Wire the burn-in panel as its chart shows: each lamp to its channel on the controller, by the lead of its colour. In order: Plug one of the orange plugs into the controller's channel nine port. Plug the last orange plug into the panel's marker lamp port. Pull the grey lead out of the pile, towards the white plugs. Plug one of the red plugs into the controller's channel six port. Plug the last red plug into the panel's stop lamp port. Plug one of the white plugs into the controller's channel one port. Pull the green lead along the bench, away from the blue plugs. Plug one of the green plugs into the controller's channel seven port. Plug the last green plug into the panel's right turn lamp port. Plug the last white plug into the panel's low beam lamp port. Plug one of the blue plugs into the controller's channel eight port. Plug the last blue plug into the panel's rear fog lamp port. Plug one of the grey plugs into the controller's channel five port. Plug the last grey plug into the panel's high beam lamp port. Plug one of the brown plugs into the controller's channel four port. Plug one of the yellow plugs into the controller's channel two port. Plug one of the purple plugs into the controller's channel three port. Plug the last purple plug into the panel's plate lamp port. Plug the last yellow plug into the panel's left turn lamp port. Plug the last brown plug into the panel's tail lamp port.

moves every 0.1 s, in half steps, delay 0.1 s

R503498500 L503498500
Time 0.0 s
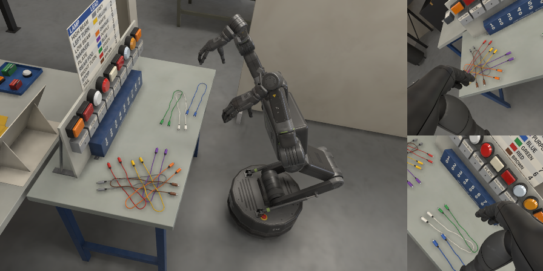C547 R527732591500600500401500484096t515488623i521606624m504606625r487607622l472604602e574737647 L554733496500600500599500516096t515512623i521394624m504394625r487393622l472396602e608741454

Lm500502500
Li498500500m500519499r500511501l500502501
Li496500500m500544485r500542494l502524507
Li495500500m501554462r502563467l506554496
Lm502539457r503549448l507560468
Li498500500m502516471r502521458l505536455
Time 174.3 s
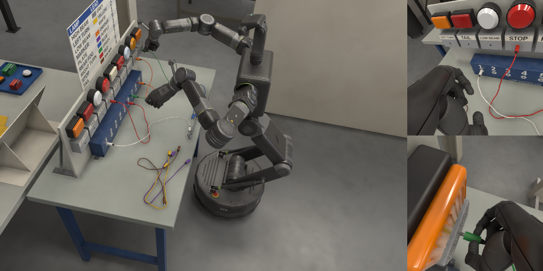C547 R429779673455587479520533592002t518534606i519556608m506545562r490543555l478542550e518734689 L463755534483594530587500550018t517476606i517430608m507456574r490460566l479461560e535733469

R495496504500502500500t504525483
R491496505499504498500
R488498504499506498500
R485498507499506498500
R484498505500506500500
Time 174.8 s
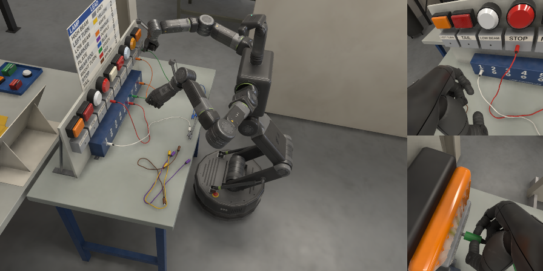C547 R428778673456587480523533592001t517535606i518557608m506545562r490543555l478542551e517734686 L464755534483594530587500550018t517476606i517430608m507456574r490460566l479461560e535733469

R482498507500506500500
R484500505i506477482
R489498506500502500500
R489500506t505524484
hold
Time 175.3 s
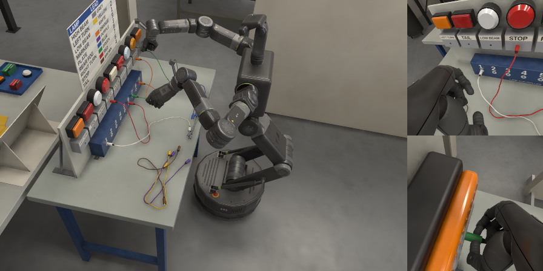C547 R427778673456588481526533591001t516535606i518557608m506545562r490543555l478542551e515735683 L464755534482594530587500550018t517476606i517430608m507456574r490460566l479461560e535733469

hold
R491500505t503514492i503485491 L506512511500492500500t501496500i501505500
R495500504t500501499i500498499 L515526519499480498500t501494498i501506498m500500499r500500499l500500499
Rt500499500i500501500 L525542528499462498500t500499500i500501500m499500500r499500500l500499500
R497500503t501498500i500501500 L535550534499448498500t500498499i500503499
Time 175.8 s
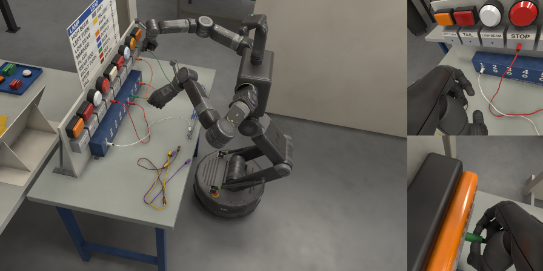C547 R426778674455587482527533591001t515535606i518558609m506545562r490543555l478542551e516735683 L466758535481594529583500555013t517473606i518434607m507456574r490460566l479461560e534732469

Rt501498500i500501500 L539552536497442500500t501491497i502510496m500500497r500500498l500500498
R506496501t501497501i500502500 L538548534497440497500t500500501i500500501m501500500r501500500l500501500e430448563
R517484499t501492501i499508499m500499504r500499502l500499501 L538546534497438497500t500502502i499497502m500500501e430436576
R536474497t501494500i499508499m500499506r500498506l501498505 L536544532499440498500r500500501e440428589
R562468494502494499500t501498499i499504499m500500506r500498504l501499503 L538542531499438498500e444434593
